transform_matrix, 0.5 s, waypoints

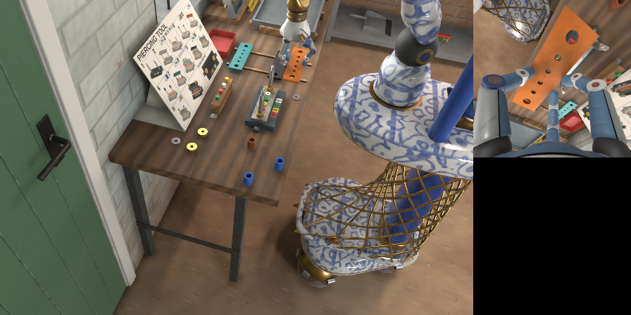R 396 -37 976, -6 1 -100, 100 6 -6, 43, tips 0 -40 146, 16 17 145, -20 15 143. Base. Camera 286 1075 1745, 16 -64 -75, -96 -29 5
matrix: -0.064 0.996 -0.062 0.396 0.998 0.064 0.007 -0.037 0.011 -0.062 -0.998 0.976; gripper: 0.043; thumb: 0.000 -0.040 0.146; index: 0.016 0.017 0.145; middle: -0.020 0.015 0.143
base: 0.000 0.000 0.000

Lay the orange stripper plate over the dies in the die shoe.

matrix: -0.064 0.996 -0.065 0.395 0.998 0.064 0.008 -0.037 0.012 -0.064 -0.998 0.977; gripper: 0.028; thumb: 0.000 -0.021 0.141; index: 0.003 0.002 0.136; middle: -0.015 0.009 0.140
base: 0.054 0.026 0.002
